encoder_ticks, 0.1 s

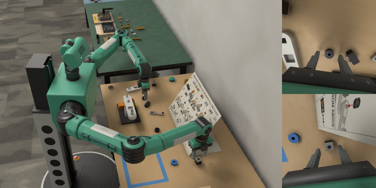R joints 97 34 -99 68 -83 87 -79, 736 -275 62, 1 0 -100, 93 38 1, 51. L joints 104 64 -108 131 91 -82 81, 432 278 33, 0 0 -100, 27 -96 0, 55. Torso joints 493. Base. Camera 497 -1443 1325, -4 80 -60, 100 5 -1
3147,2439,921,2820,1102,3033,1146,51,3229,2781,824,3534,3084,1114,2969,55,493,0,0,2048

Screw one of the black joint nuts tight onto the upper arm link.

3147,2439,921,2820,1102,3033,1147,51,3214,2779,818,3534,3068,1125,2984,55,493,0,0,2048
